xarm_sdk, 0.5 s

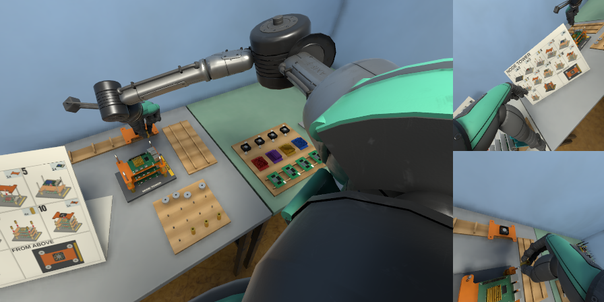R 566 -238 150, 3 -6 -100, 68 -73 7, 3, tips 16 37 125, 24 55 125, 7 55 126, -10 42 58, -22 41 52. L 383 372 313, 0 0 -100, -88 48 0, 96, tips 15 12 123, 21 -106 124, 4 -106 125, -13 -107 122, -28 -104 102. Base. Head -46 46. Camera 74 -58 592, 45 -50 -74, -72 -70 3
right.set_servo_cartesian([565.9, -237.6, 150.4, 176.2, 0.8, 43.2])
right.set_gripper_position(24)
right.move_thumb(15.6, 37.1, 124.8)
right.move_index(24.2, 54.6, 125.4)
right.move_middle(6.7, 55.0, 125.6)
right.move_ring(-9.7, 41.6, 58.0)
right.move_little(-21.8, 41.4, 52.1)
left.set_servo_cartesian([383.1, 371.7, 313.4, 180.0, 0.0, -118.4])
left.set_gripper_position(850)
left.move_thumb(15.1, 12.0, 123.1)
left.move_index(21.1, -105.7, 124.2)
left.move_middle(4.0, -106.2, 125.3)
left.move_ring(-12.5, -106.9, 121.5)
left.move_little(-28.1, -104.4, 102.2)
base.move(0.0, 0.0, 0.0)
head.move(-45.8, 46.1)

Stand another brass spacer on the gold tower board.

right.set_servo_cartesian([564.9, -239.5, 138.4, 177.8, 3.8, 43.3])
right.set_gripper_position(0)
right.move_thumb(15.8, 45.4, 122.1)
right.move_index(23.0, 50.1, 123.8)
right.move_middle(6.0, 51.2, 123.7)
right.move_ring(-9.9, 41.0, 58.2)
right.move_little(-21.5, 41.5, 51.9)
left.set_servo_cartesian([383.1, 371.6, 313.4, 179.9, 0.0, -118.4])
